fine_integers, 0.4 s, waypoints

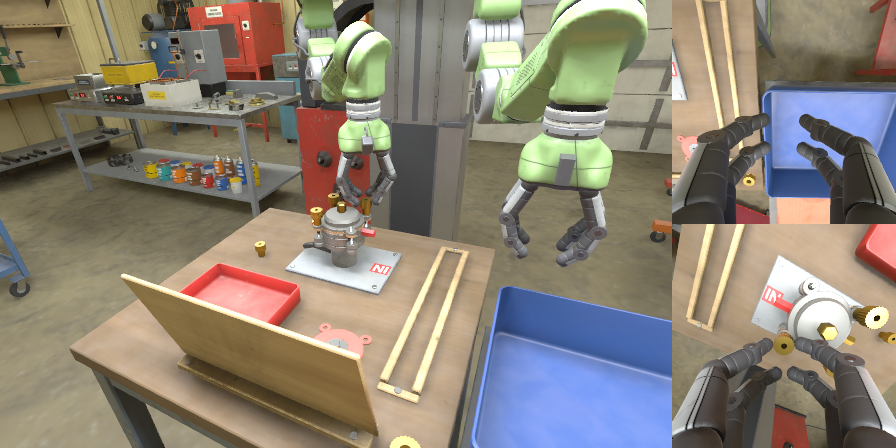R 360 30 956, 0 0 -100, 48 -88 0, 23, tips 18 -19 147, 18 20 147, -18 11 144, -18 -10 144. L 482 336 980, 0 0 -100, 0 100 0, 32, tips 18 24 146, 18 -24 146, -18 -24 146, -18 24 146. Base. Camera 975 296 1251, -78 -42 -47, -45 89 -5
36032,3019,95599,-30418,-7795,24,2311,1847,-1941,14677,1842,1970,14723,-1842,1067,14389,-1842,-1020,14403,48195,33641,98026,54,31411,9,3167,1842,2409,14650,1842,-2359,14631,-1842,-2357,14630,-1842,2351,14629,0,0,0

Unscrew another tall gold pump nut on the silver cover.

36063,4706,95623,-30620,7035,4,2602,1847,-2073,14678,1842,2091,14717,-1842,1905,14609,-1842,-1886,14616,48201,33655,98017,59,31415,-6,3168,1842,2413,14649,1842,-2375,14636,-1842,-2375,14636,-1842,2374,14636,-4,-3,0
